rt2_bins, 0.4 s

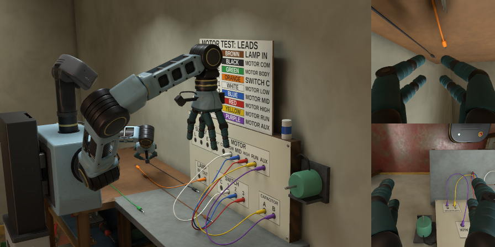R 320 -419 384, 0 0 -100, 0 100 0, 112, tips 19 -66 131, 19 66 131, -19 66 131, -19 -66 131. L 520 508 98, 26 75 -60, -94 33 0, 22, tips 18 19 131, 19 -19 131, -19 -19 131, -19 19 131. Base. Camera -314 -1515 691, 45 87 -20, 88 -47 -3

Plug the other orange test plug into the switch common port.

0 128 128 128 128 128 128 0 128 128 128 128 128 128 128 128 128 128 128 128 128 174 110 121 129 161 204 128 128 128 128 128 128 128 128 128 128 128 128 128 128 128
